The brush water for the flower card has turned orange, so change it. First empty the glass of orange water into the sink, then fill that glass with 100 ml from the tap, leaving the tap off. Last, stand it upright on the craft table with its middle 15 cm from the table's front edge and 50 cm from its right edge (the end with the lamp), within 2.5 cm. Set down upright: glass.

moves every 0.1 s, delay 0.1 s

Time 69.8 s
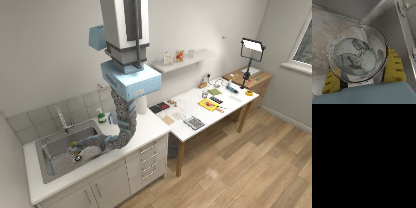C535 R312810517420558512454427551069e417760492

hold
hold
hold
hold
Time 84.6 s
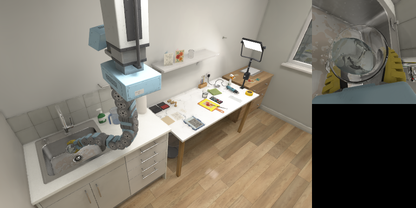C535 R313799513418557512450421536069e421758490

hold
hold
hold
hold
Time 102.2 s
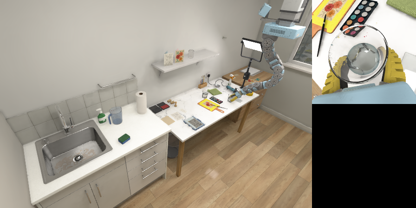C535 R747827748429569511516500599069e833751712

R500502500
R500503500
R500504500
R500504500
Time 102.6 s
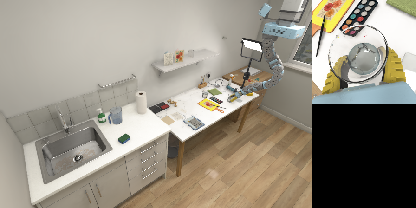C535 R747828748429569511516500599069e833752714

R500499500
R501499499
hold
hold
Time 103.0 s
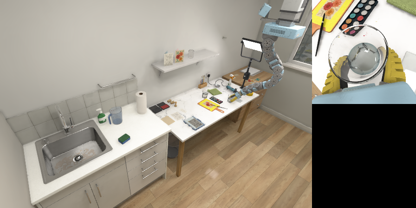C535 R747828748429569511516500599069e833752714

hold
hold
R500500500500500500514
hold
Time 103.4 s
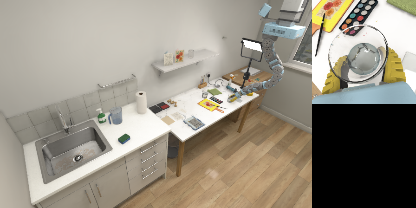C535 R747828748429569511516500599069e833752714

hold
hold
hold
hold
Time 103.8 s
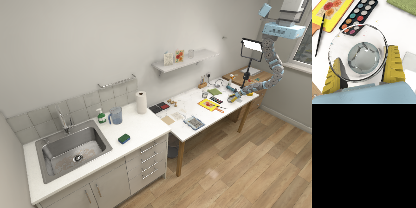C535 R747828748429569511516500599091e833752714

hold
R504496499
R509491498
R517484497
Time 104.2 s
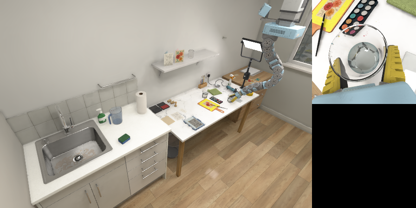C535 R748827747429569511515500599091e835750712

R523478497
R527475496
R526475496500501500500
R520480497
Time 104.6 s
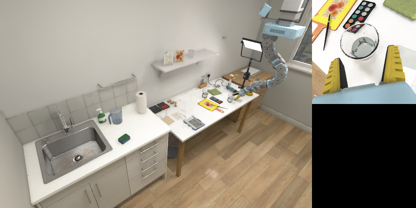C535 R759817746429570511516500599091e844742707

R514486497
R507492499
hold
hold
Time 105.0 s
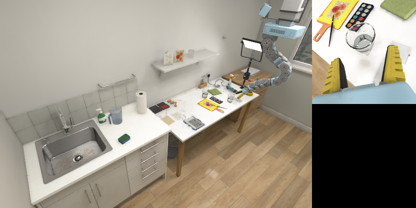C535 R764812745429570512516500599091e849738707

R500500500
hold
hold
hold
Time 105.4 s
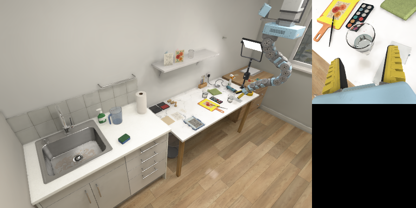C535 R764812745429569512516500599091e849738707

hold
hold
hold
hold
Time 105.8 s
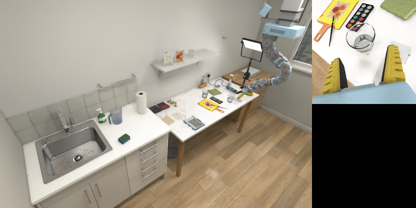C535 R764812745429569512516500599091e849738707

hold
hold
hold
hold
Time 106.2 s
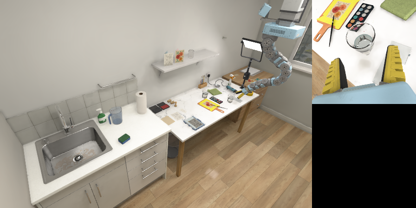C535 R764812745429569512516500599091e849738707

hold
hold
hold
hold
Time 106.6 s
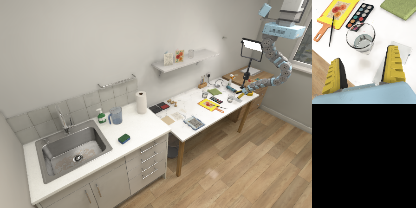C535 R764812745429569512516500599091e849738707

done
